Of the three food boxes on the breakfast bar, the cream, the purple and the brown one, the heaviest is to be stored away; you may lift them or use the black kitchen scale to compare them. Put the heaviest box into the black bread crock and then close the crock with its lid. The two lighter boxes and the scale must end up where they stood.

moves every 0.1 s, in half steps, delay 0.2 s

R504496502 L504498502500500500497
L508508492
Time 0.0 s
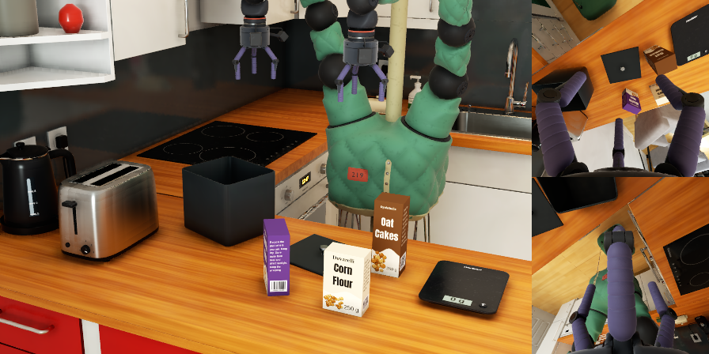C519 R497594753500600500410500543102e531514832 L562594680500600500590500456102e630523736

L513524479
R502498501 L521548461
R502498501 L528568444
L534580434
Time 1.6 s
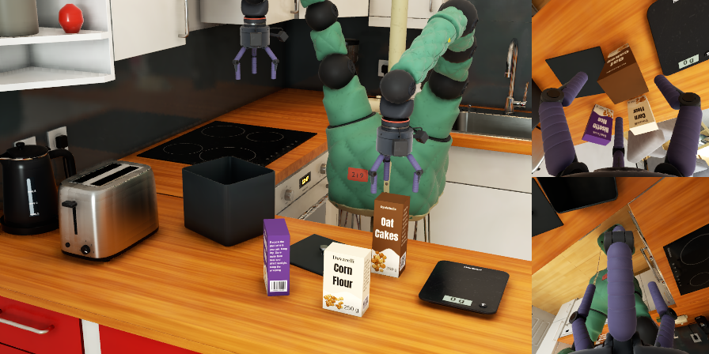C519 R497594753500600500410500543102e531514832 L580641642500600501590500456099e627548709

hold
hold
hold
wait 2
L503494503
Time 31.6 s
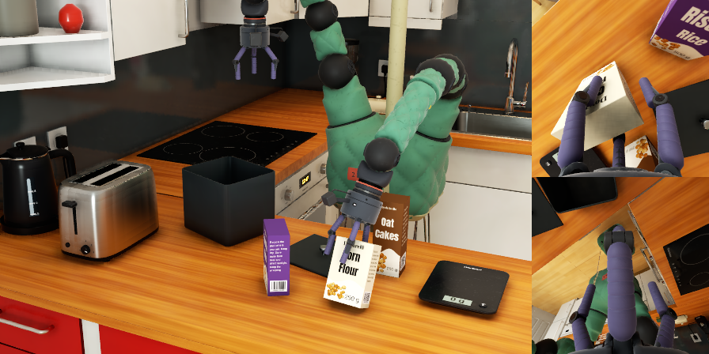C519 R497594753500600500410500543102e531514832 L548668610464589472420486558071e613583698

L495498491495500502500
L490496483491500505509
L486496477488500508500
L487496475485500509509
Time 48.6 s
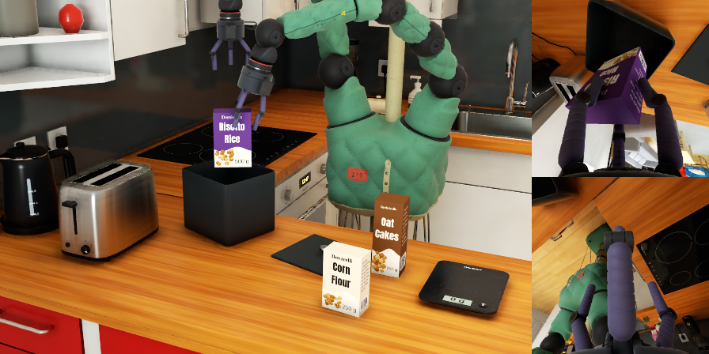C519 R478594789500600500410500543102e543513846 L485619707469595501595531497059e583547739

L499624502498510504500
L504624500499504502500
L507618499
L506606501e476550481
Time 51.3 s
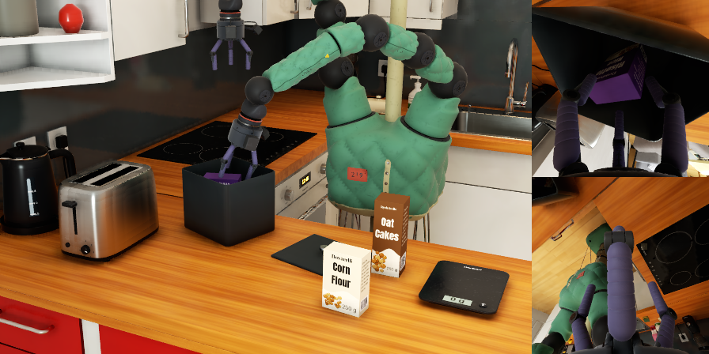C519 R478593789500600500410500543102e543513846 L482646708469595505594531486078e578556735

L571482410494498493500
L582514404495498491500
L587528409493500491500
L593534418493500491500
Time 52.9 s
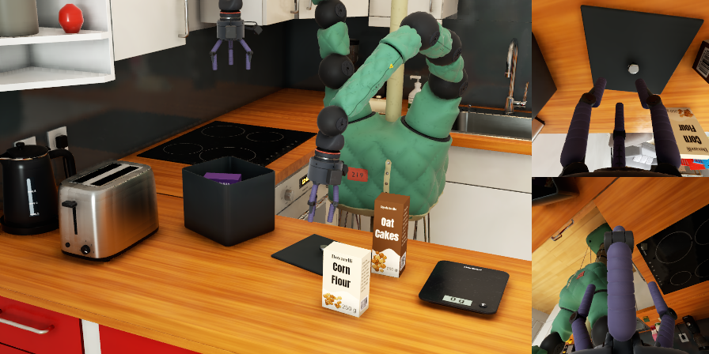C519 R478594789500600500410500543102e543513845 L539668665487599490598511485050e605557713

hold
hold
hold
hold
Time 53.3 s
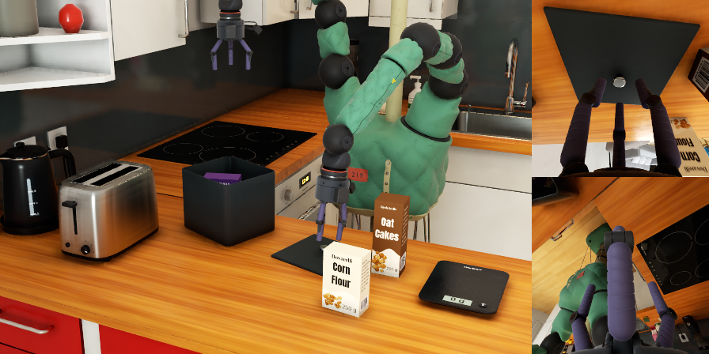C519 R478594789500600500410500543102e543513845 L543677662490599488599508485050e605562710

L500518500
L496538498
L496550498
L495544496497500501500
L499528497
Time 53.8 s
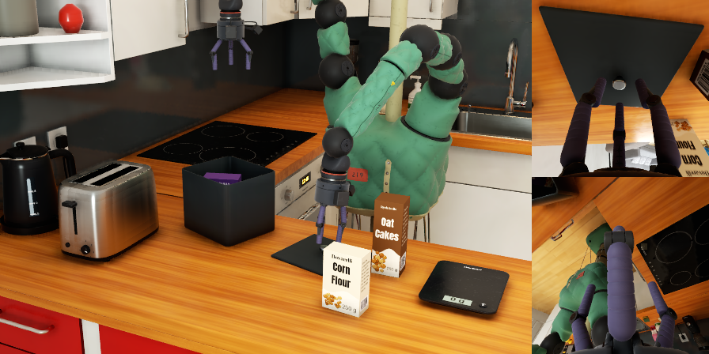C519 R478594789500600500410500543102e543513845 L543681662490599489599508485050e604567709

hold
hold
L502496501500500500460
L502496501500500500460
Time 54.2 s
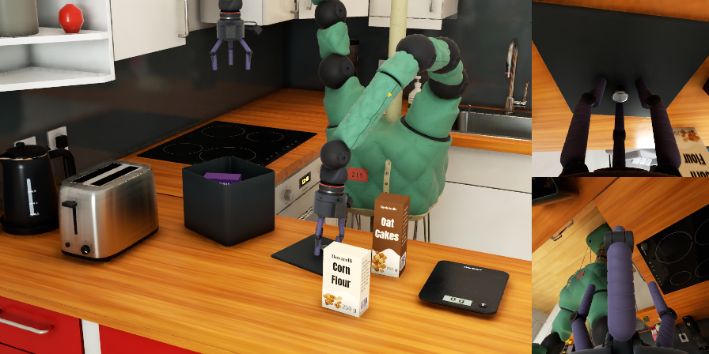C519 R478594789500600500410500543102e543513845 L542687661490599488599508485050e603569708

L502496501500500500460
L504496502500500500460
L504496502500500500464
hold
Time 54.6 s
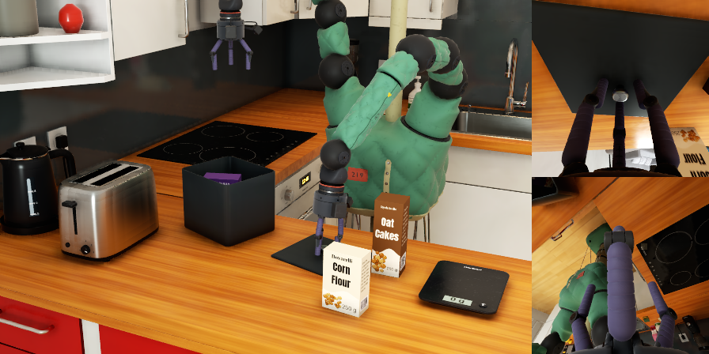C519 R478594789500600500410500543102e543513845 L542686661490599488599508485036e602569708

L502494501
L502476501
L502454501
L502440501
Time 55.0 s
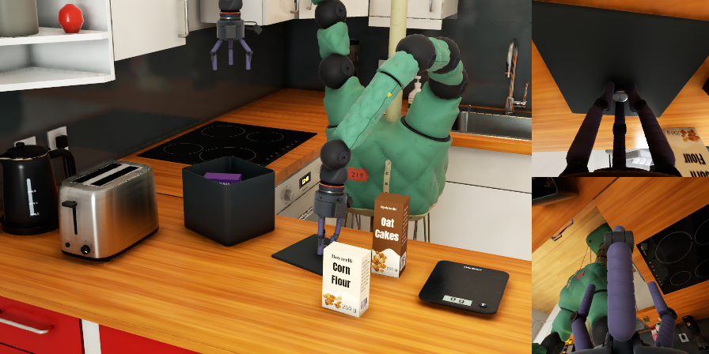C519 R478594789500600500410500543102e543513845 L542686661490599488599508485022e603569708

L504444502
L502460501
hold
hold
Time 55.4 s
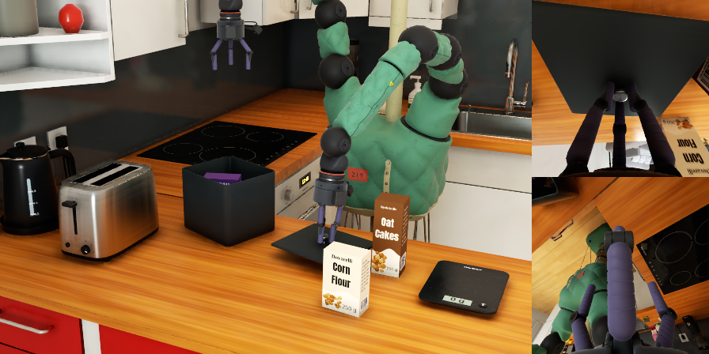C519 R478593789500600500410500543102e543513845 L542677661490599488599508485022e604563710

hold
L504496502
L504490502
L498470506
L489442511
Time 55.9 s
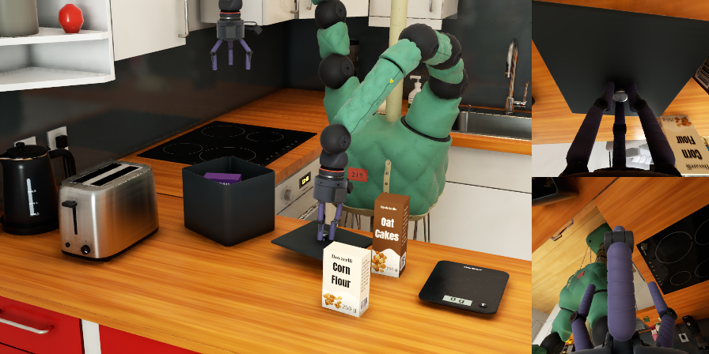C519 R478594789500600500410500543102e543513845 L542676661490599488599508485022e604563710

L481410518499502502500
L475388524500504500500
L470376531
L465378537502504501500
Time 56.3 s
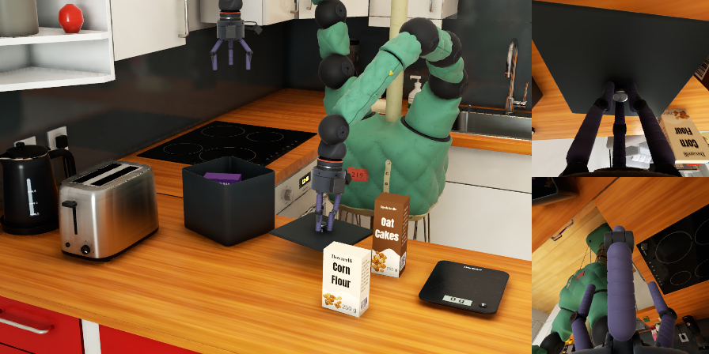C519 R478594789500600500410500543102e543513845 L539666663490599487598508484022e605555714

L457384545
L451392553500504500500
L442410569500504500500
L435430581500504500500
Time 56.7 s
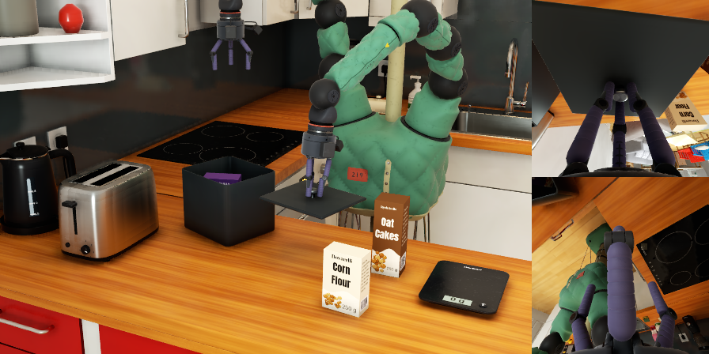C519 R478594789500600500410500543102e543513845 L532645670489599488598509482022e604545722

L427458591500504500500
L421478595
L412492591500504500500
L404496583
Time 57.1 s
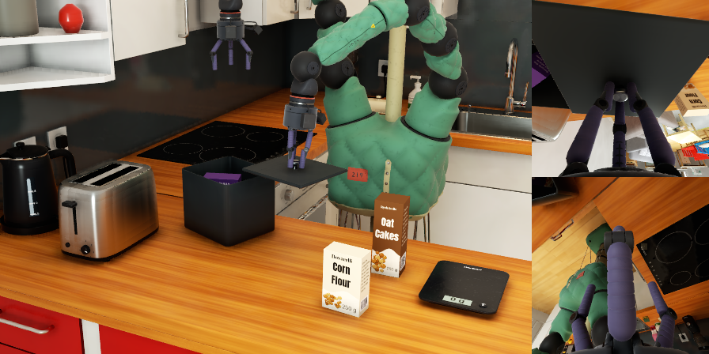C519 R478594789500600500410500543102e543513845 L522634682489599488598508480022e600541729

L396496571501504503500
L389496562501504503500
L384500553
L386508547499504502500
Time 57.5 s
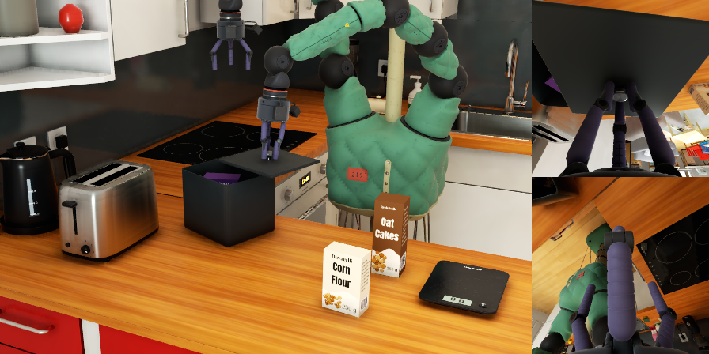C519 R478594789500600500410500543102e543513845 L502634699489599488597508478022e584548737

L406524538499504502500
L432538528
L463540515499502502500
L487532505
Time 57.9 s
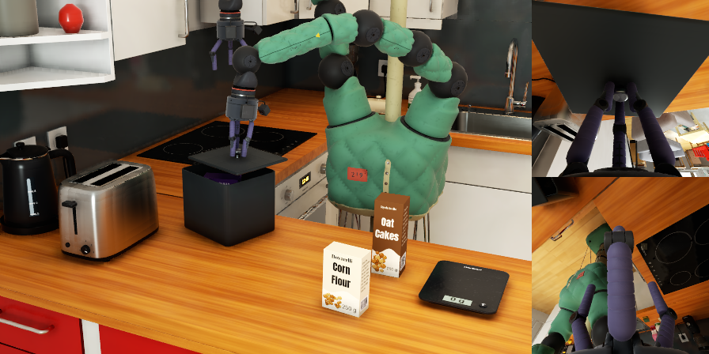C519 R478594789500600500410500543102e543513846 L482637707489599489597508476022e569563743

L500516500
hold
hold
hold
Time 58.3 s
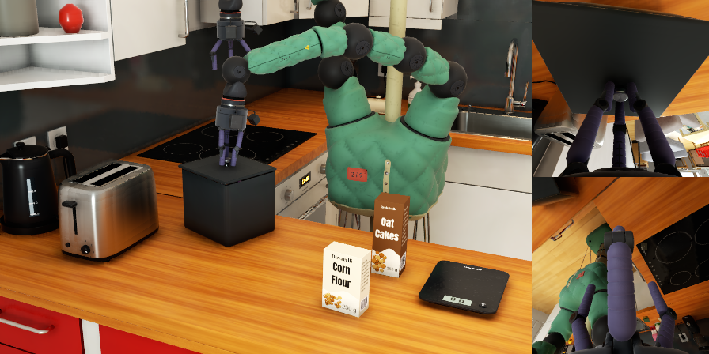C519 R478593789500600500410500543102e543513846 L478643708489599489597508475022e567566743

L504498502500500500527
hold
hold
hold
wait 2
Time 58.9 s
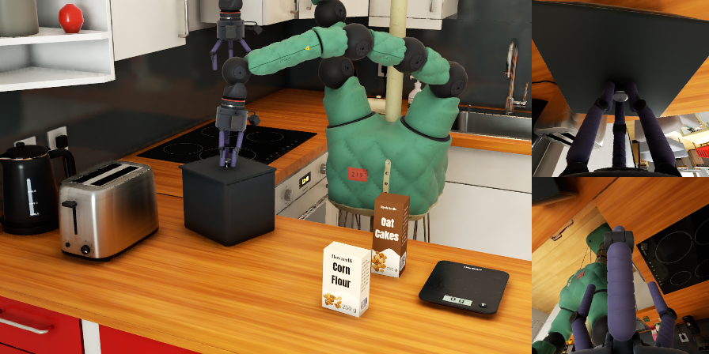C519 R478594789500600500410500543102e543513846 L478643708489599489597508475023e567567743

hold
hold
L506494502
L507476503
L508454506500500500535
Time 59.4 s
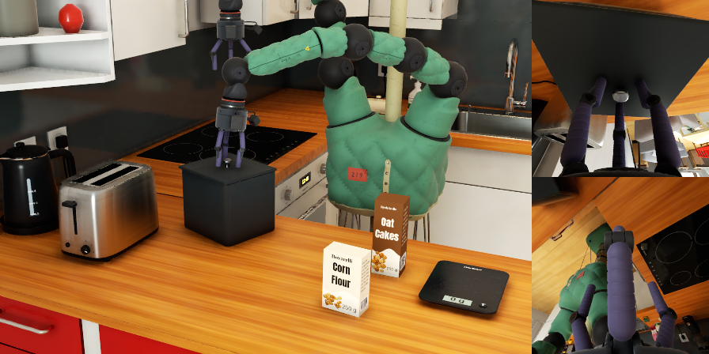C519 R478594789500600500410500543102e543513846 L478643708489599489597508475049e567567743

L511428509
L514410513
L514398513
L516400513
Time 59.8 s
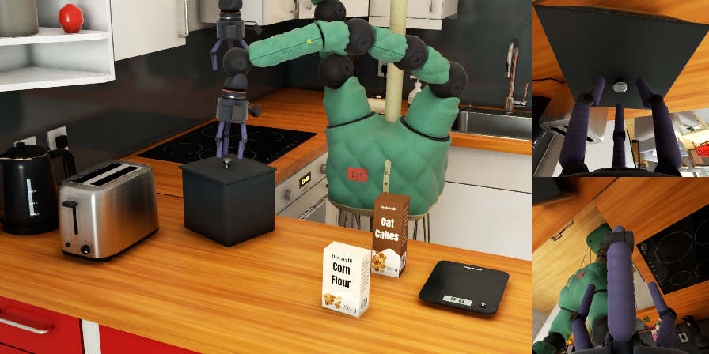C519 R478594789500600500410500543102e543513846 L479635709489599489597508475060e568563744

L515418511
L511438509
L507462505
hold
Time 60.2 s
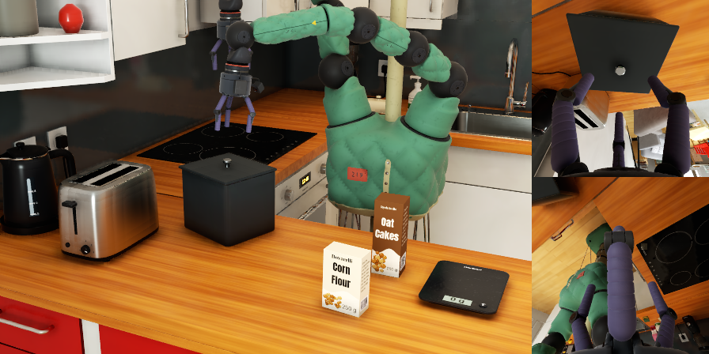C519 R478594789500600500410500543102e543513846 L481619711489599489597508475084e571556746

hold
hold
hold
hold
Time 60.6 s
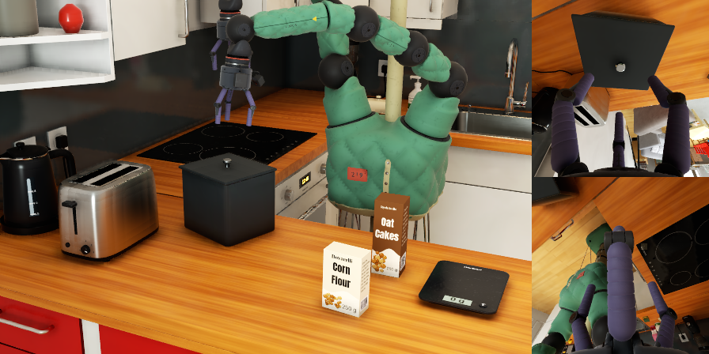C519 R478594789500600500410500543102e543513845 L482616711489599489597508475084e572555746

hold
hold
hold
hold
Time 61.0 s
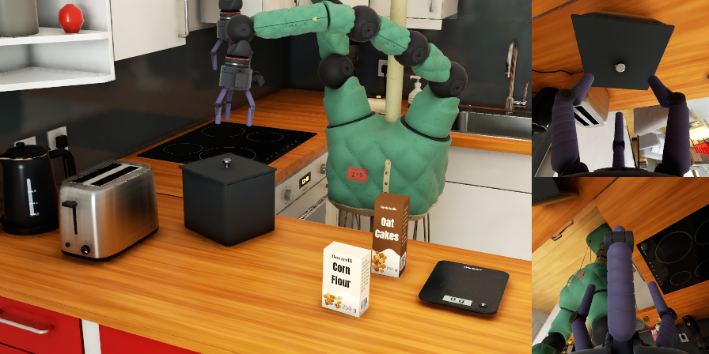C519 R478594789500600500410500543102e543513846 L482616711489599489597508475084e572555746

hold
hold
hold
hold
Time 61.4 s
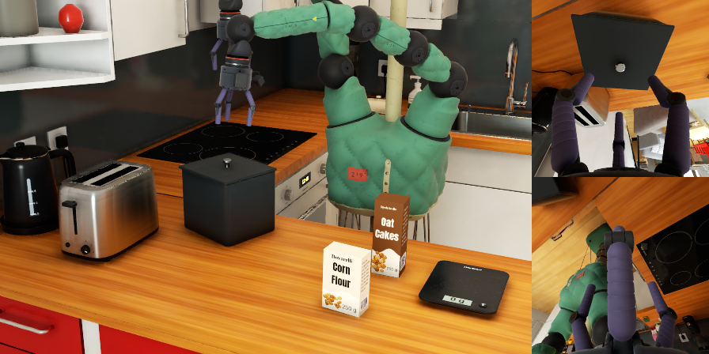C519 R478594789500600500410500543102e543513846 L482616711489599489597508475084e572555746

done
